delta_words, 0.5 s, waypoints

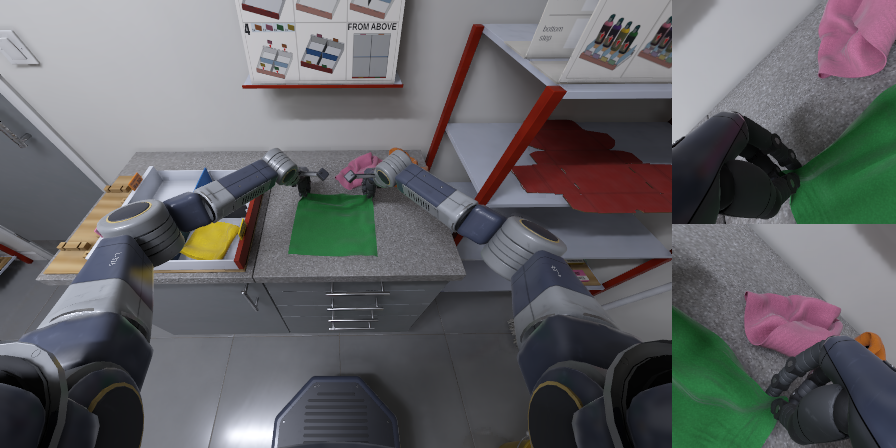R 111 591 579, 0 100 1, -12 -1 99, 0, tips 16 47 122, 26 55 125, 3 47 122, -10 43 56, -22 42 51. L -108 591 586, 0 100 1, -12 1 -99, 0, tips 19 -47 122, 26 -58 127, 5 -44 120, -10 -43 56, -22 -42 51. Base. Head 0 52. Camera 634, 0 79 61, 100 0 0

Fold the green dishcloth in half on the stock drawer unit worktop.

R left 3 up 31 near 40 tipaway 0t503527484i494484492m502492495r500500500l501500500 L left 4 up 31 near 39 tipaway 0t501473484i493522490m500506496r500500500l501501501 B500500500
